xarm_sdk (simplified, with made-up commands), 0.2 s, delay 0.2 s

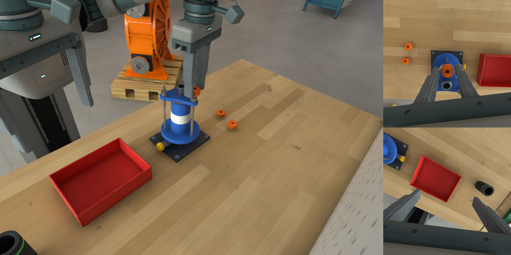R 457 -271 259, 0 0 -100, 0 -100 0, 128. L 600 7 216, 0 -1 -100, -15 -99 1, 39. Camera 797 -474 541, -28 69 -66, 91 42 5
right.set_servo_cartesian([457.0, -271.2, 259.4, -180.0, 0.1, 0.0])
right.set_gripper_position(850)
left.set_servo_cartesian([600.0, 7.0, 216.0, 179.6, -0.2, -8.8])
left.set_gripper_position(261)

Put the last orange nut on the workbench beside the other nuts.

right.set_servo_cartesian([457.1, -271.1, 259.5, -180.0, 0.1, 0.0])
left.set_servo_cartesian([600.4, 7.1, 216.2, 180.0, 0.0, -56.9])
